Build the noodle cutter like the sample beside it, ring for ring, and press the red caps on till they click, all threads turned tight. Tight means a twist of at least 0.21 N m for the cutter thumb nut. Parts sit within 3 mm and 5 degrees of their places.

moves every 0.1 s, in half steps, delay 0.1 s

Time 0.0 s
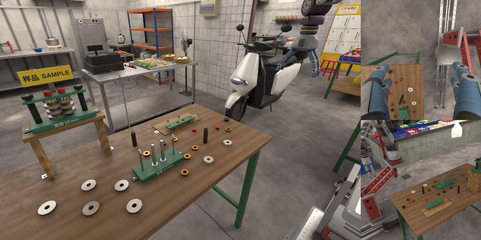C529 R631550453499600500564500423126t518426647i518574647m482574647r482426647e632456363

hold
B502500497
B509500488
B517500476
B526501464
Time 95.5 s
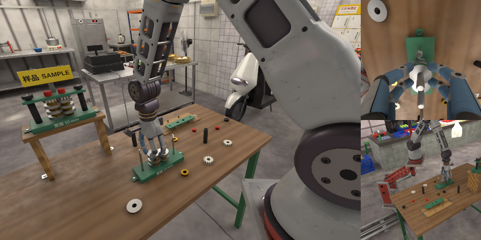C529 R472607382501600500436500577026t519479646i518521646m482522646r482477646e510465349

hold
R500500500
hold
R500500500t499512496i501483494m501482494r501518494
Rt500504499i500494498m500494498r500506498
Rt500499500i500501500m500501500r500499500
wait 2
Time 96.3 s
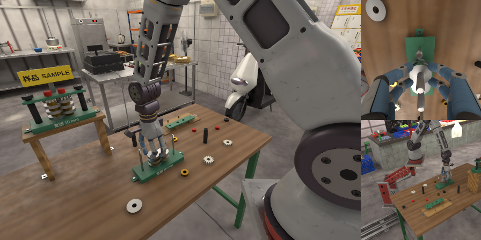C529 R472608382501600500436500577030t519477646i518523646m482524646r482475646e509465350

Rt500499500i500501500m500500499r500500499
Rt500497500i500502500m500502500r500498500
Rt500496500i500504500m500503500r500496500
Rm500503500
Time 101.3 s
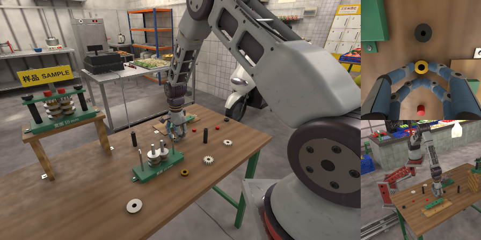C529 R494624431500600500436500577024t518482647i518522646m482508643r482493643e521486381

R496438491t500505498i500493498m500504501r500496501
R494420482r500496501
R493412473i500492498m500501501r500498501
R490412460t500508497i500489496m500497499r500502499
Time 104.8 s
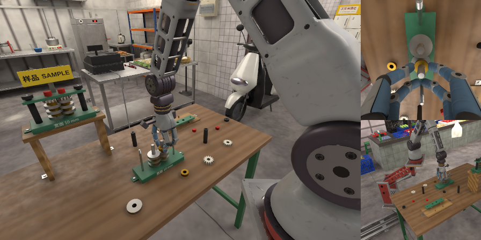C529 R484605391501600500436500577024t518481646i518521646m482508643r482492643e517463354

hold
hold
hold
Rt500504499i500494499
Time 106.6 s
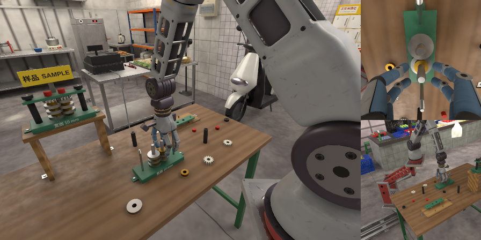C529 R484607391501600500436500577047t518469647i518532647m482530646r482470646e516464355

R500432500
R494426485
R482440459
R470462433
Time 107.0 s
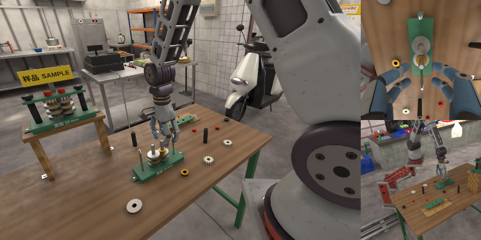C529 R483595389501600501436500577047t518469647i518531647m482531647r482470646e522457348

R462482414
R458500402
R457516400
R459532404
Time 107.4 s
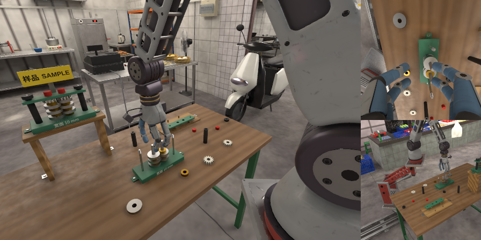C529 R476590372501600501436500577047t518469647i518531647m482531647r482470646e521452336

R460546408
R464560414
R466570423
R471576434
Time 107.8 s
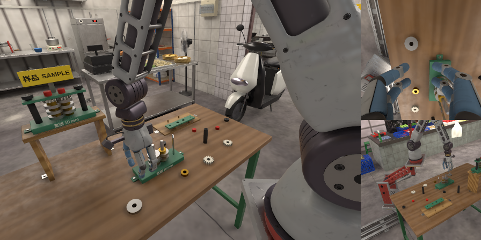C529 R467599352501600501436500577047t518469647i518531647m482531647r482470646e510456330

R477576445
R483562460
R491540477
R496522491
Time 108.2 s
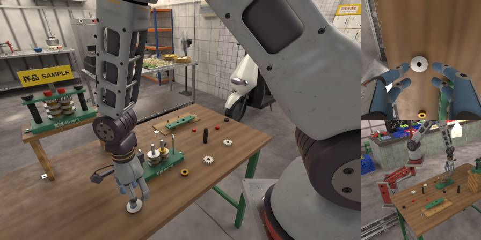C529 R462615339501600501436500577047t518469647i518531647m482531647r482470646e496466327

R496510495
hold
hold
hold
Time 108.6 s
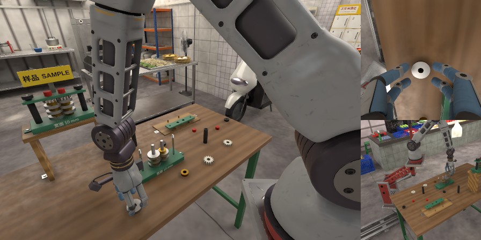C529 R461618338501600500436500577047t518469647i518531647m482531647r482470646e493468327

hold
R501518502
R503532500
R500532500
R500520500
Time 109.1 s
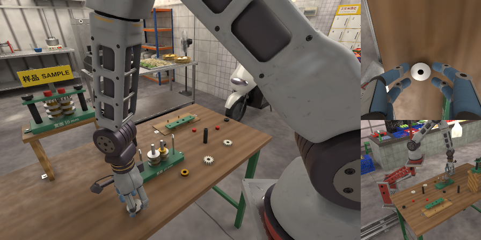C529 R461622338501600500436500577047t518469647i518531647m482531647r482470646e491470328

R500510500
hold
hold
Rt500503499i500499500m500498500r500501500
Rt500506499i500495500m500495500r500504500
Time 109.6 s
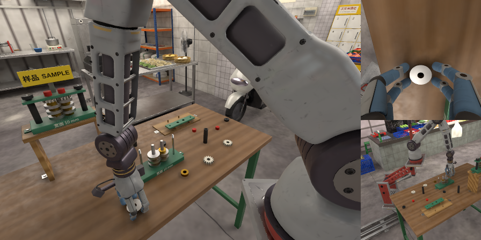C529 R461624338501600500436500577047t518469647i518531646m482531647r482470646e489472328

Rt500509500i500492500m500491500r500508500
Rt500509500i500489500m500493500r500510500
Rt500504500i500495500m500495500r500500501
Rt500499500i500495500m500499500
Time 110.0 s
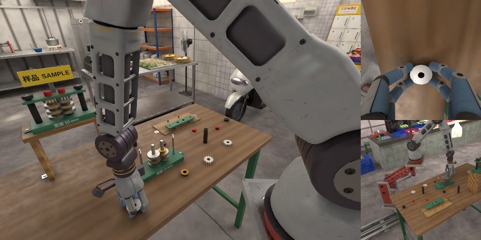C529 R461624338501600501436500577030t518478647i518524647m482526647r482475647e489472328

Rt500506498i500492497m500490497r500509497
Rt500514495i500483494m500481493r500520493
R500500500t500519493i500477491m500474490r500527490
R501486502
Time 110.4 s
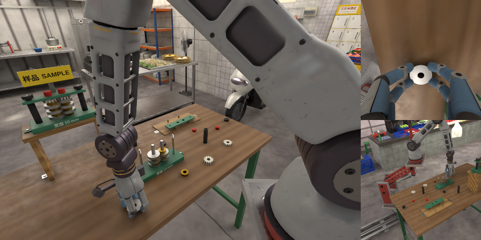C529 R461624338501600501436500577027t518479646i518521646m482524646r482476646e489472328

R502470506
R506444518m500474490
R510422530t499515494
R517414547
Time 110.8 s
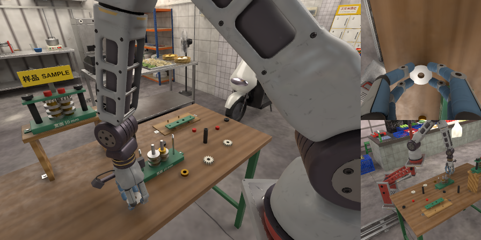C529 R462615341501600500436500577024t519481646i518521646m482524646r482477646e494467328

R521418559
R525424568
R527432574
R530442582
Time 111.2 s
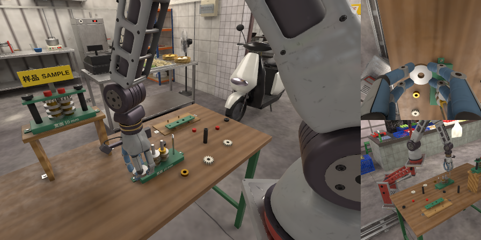C529 R467598354501600500436500577024t519481646i518521646m482524646r482477646e510456330

R532452588
R536466593
R534480594
R533498585
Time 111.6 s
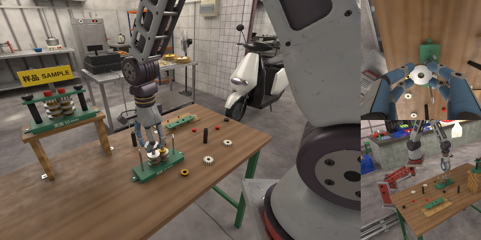C529 R474589371500600500436500577024t519481646i518521646m482524646r482477646e520452336

R527512574
R518516551
R511514529
R504508512
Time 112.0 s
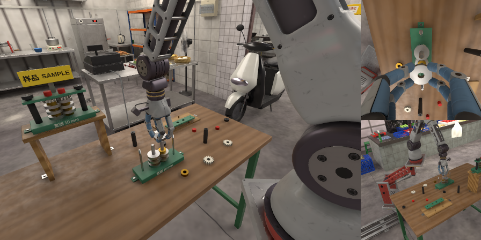C529 R479591386501600500436501577024t519481646i518521646m482524646r482477646e522455345

R502502506
hold
hold
hold
R499508498
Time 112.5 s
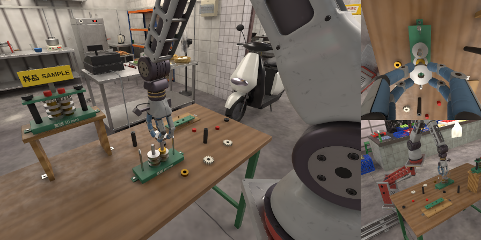C529 R480592388501600500436500577024t519481646i518521646m482524646r482477646e522456346

R499518498
R499520498
R500516500
R500518500i501478491m501475490r501525490
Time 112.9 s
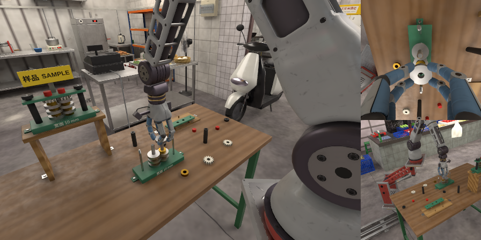C529 R480595388501600500436500577024t519481646i518521646m482524646r482477646e520457347

R500524500i501478491m501475490r501524490
R500538500i501478492m501475491r501525491
R500546500i501479492m501475491r501525491
R500536500i501479492m501475491r501525491
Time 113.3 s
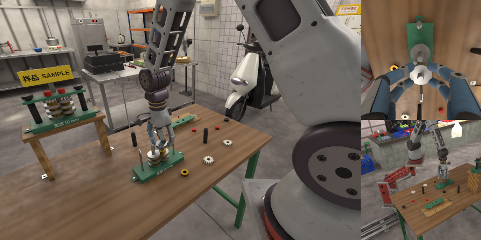C529 R480602388501600500436500577024t519480646i518521646m482524646r482477646e517460350

R500516500i501479491m501475490r501525490
R500504500i501479491m501475490r501525490
Ri501479491m501475490r501525490
Ri502479492m502475491r502525491
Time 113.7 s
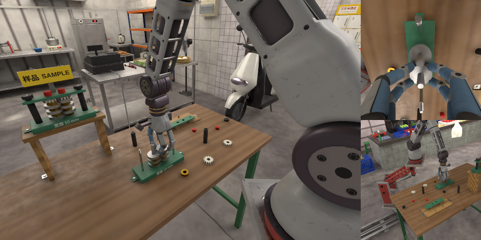C529 R480606388501600500436500577024t519480646i518520646m482524646r482477646e515463352

Ri502479492m502475491r502525490
Rt499511496i501484494m501481493r501519493
Rt500504499i500494499m500493499r500507499
Rt500499500i500501500m500500501r500500501
Rm500501500r500499500
hold
Rt500500499i500500499m500500499r500500499
Rt500497500i500502500m500502500r500498500
Rt499493500i500506500m500505500r500495500
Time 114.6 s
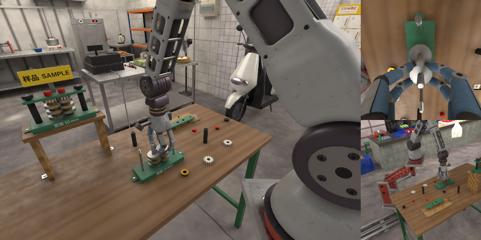C529 R480606388501600500436500577029t519478646i518523646m482526646r482474646e515463352

Rt499492501i500507501m500505500r500495500
Rt499496501i500504501m500503500r500497500
Rt500499500m500499500r500501500
R500488500
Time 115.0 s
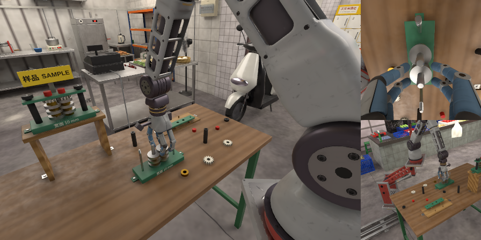C529 R480605388501600500436500577043t518471647i518529647m482530647r482470647e515463352

R500474500r500501500
R500452500
R502436499
R515438487500496500500
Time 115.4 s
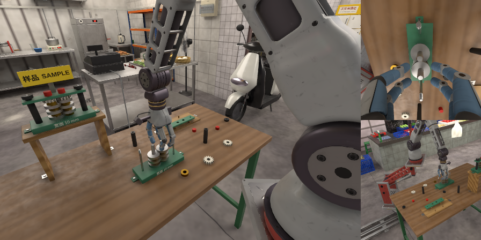C529 R480598388501600500436500577042t519471646i518529647m482529647r482471647e518460350

R530454473500492500500
R545480460500482500500
R552508452499474498500
R550538450499464498500
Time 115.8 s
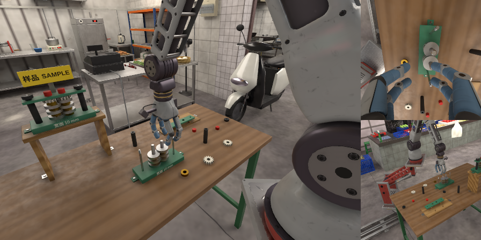C529 R487590381500600501429500570042t519471646i518529647m482529647r482471647e526452342

R546560454500458500500
R540578460500458500500
R532584469500462500500
R523578478500470500500
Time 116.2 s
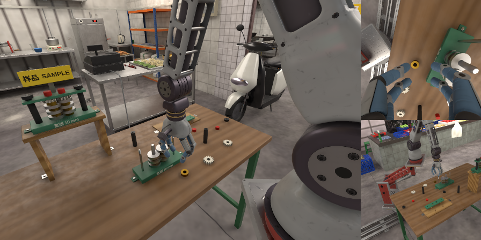C529 R497604372500600501411500546042t519471646i518529647m482529647r482471647e524454344

R518566484500480500500
R512546489
R505528494
R502512496
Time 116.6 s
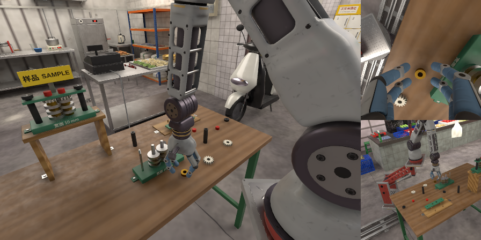C529 R500617369500600501406500535042t519471646i518529647m482529647r482471647e516462352

R502506499
hold
hold
hold
R498516501
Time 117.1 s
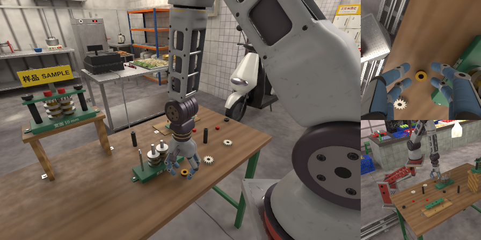C529 R500618369500600501406500535042t519471646i518529647m482529647r482471647e515464353

R501534502
R501534502
R500520500
R500510500
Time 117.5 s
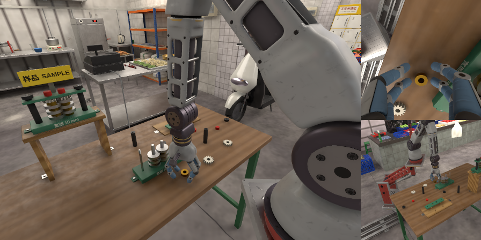C529 R501623369501600501406500535042t519471646i518529647m482529647r482471647e512468357

hold
hold
R500504500499498498500t500501500i500499500m500498500r500501500
Rt500505500i500495500m500495500r500505500
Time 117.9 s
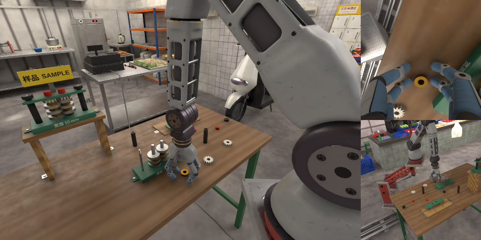C529 R501624369500600501406500535042t519471646i518529646m482529647r482471646e512469357

Rt500508500i500492500m500492500r500508500
Rt500510500i500489500m500490500r500511500
Rt500504499i500493499m500493498r500507498
Rt500509497i500486496m500485495r500514495
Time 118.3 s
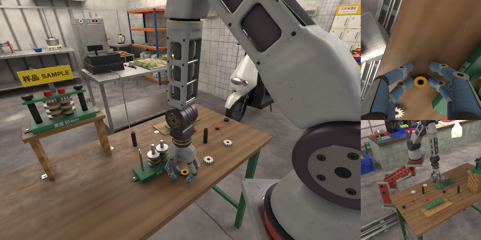C529 R500624369500600501406500534029t519479646i518523646m482522647r482478646e512469357

R500500500t500512495i500482493m500480492r500519492
R500488500t500510497i500486495r500518494
R500474500500502500500m500482494r500518494
R494448502500508500500t500501500i500499500
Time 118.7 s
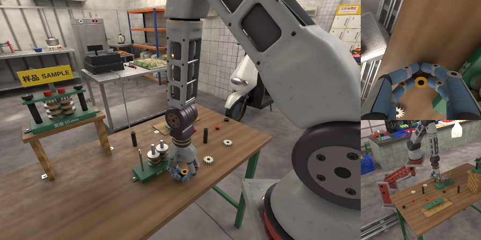C529 R500624369501600501406500534000t519491642i518506641m482520645r482480645e512468357

R488426504500516500500t500499500r500517494
R490444503500512500500i500501500m500483494r500516494
R494480502t500499501i500501501m500484495r500515495
R498498501i500502501m500485495
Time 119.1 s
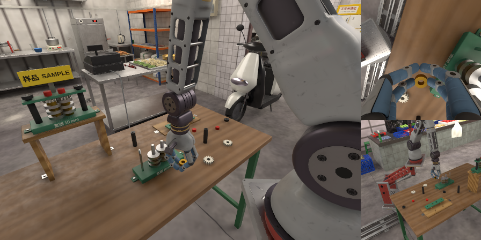C529 R499611369500600501409500542000t519490642i518506641m482520646r482480646e519459349

Rt500499500i500501500m500484494
Ri500501500m500485495
Rt500499500i500502501m500486495r500513496
R500492500i500501500m500485494r500515495
R498482501t500502499i500498499m500482493r500517494
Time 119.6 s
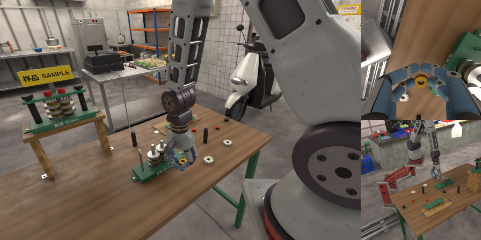C529 R499611370501600501409500542002t519489643i518507641m482520646r482480646e519459349

R490462503500506500500i500496498r500518493
R476444508500516500500i500497499
R461432514500526500500
R444434519500534500500
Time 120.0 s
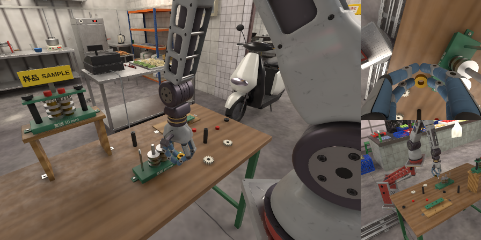C529 R496603370500600501411500546000t519491642i518505640m482520646r482480646e523454344

R429446522500538500500
R420462526500540500500
R420480526500534500500
R429496522500524500500r500517494
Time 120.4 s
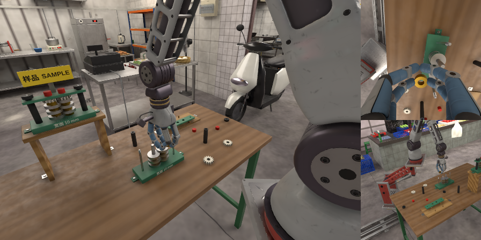C529 R482591375501600501427500569000t519491642i518505641m482520646r482480646e523452339

R447506516500512500500
R468506511
R484504505i500500501m500483494
R494502502i500500501
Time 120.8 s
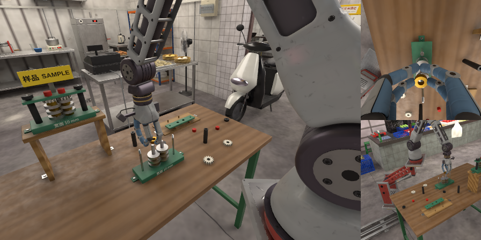C529 R470591379501600500436501577000t519491642i518505641m482520646r482480646e516456341

R497500502i500499500
Rt500500501i500500499
Rr500516494
Ri500501500m500484494
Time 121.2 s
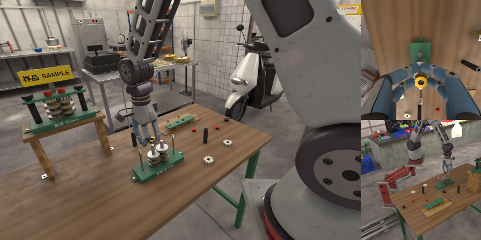C529 R469592379501600500436500577000t519490643i518506641m482520646r482480646e516457341

Rt500499500i500502501m500485495r500515495
Rt500498500i500502501m500486495r500514495
Rt500497501i500503502m500487496r500513496
R500504497t500499500i500502500m500486495
R499508496t500502499i500498499m500484494r500516494
R499510496m500483494r500517494
R499508498t500502499i500496499m500482493r500518493
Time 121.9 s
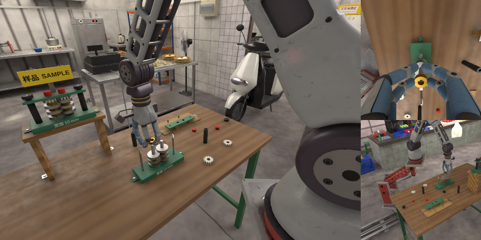C529 R469593379501600500436500577004t519489643i518508642m482520646r482480646e515457341

R500510500
R500512500i500499500
R500518500m500483494r500517494
R500522500i500501500
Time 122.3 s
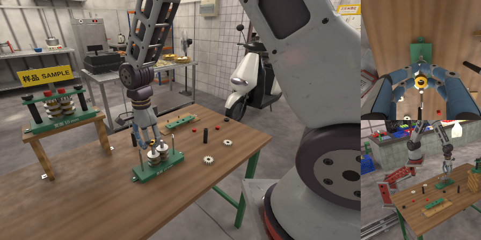C529 R469595378501600500436500577000t519490642i518505641m482520646r482480646e514458342

R500534500t500499500m500484494r500516494
R500546500
R499542498
R499524498t500501500i500499500m500482494r500517494
